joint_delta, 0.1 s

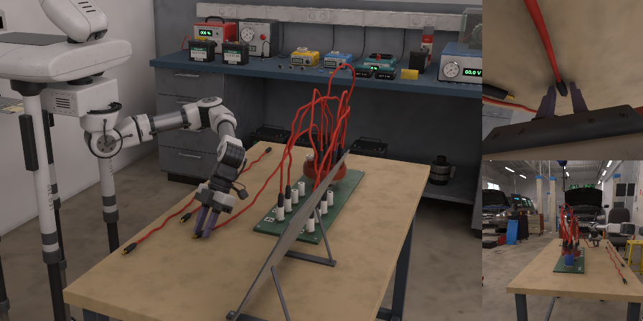R joints -48 99 92 108 57 69 -122, 672 -155 836, -19 -45 -87, 92 -38 -1, 27. Torso joints 517. Base. Camera 1331 -1377 1566, -38 86 -35, 91 41 0

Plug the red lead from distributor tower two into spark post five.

R499501500502501497495473 B500500500
